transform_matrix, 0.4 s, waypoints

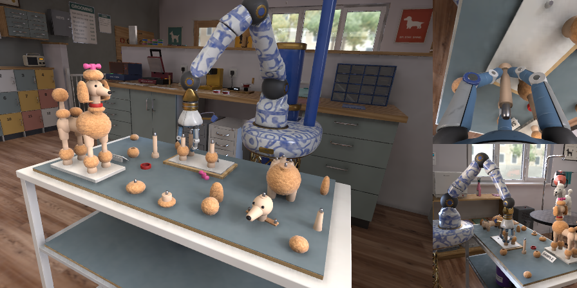R 373 -224 60, -1 2 -100, 100 2 -1, 10, tips 0 -12 146, 12 7 146, -11 6 146. Base. Camera 1176 278 385, -85 -42 -31, -45 89 5
matrix: -0.016 1.000 -0.008 0.373 1.000 0.016 0.022 -0.224 0.022 -0.008 -1.000 0.060; gripper: 0.010; thumb: 0.000 -0.012 0.146; index: 0.012 0.007 0.146; middle: -0.011 0.006 0.146
base: 0.000 0.000 0.000

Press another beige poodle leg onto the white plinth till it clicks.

matrix: -0.016 1.000 -0.006 0.373 1.000 0.016 0.022 -0.223 0.022 -0.006 -1.000 0.043; gripper: 0.000; thumb: 0.000 0.003 0.138; index: -0.007 -0.004 0.134; middle: 0.007 -0.004 0.134
